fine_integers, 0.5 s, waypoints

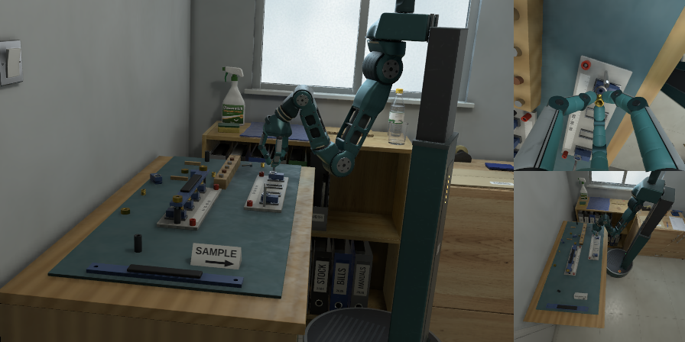R 364 201 935, 6 1 -100, -99 -11 -7, 12, tips 0 -14 152, 12 7 153, -13 7 152. Base. Camera -362 1843 1409, 42 -87 -27, -90 -44 5
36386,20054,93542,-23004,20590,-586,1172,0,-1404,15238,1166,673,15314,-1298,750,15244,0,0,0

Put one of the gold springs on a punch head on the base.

36385,20022,92698,-23048,20631,-587,0,0,-1012,15139,601,393,15063,-819,462,15040,1,0,-3
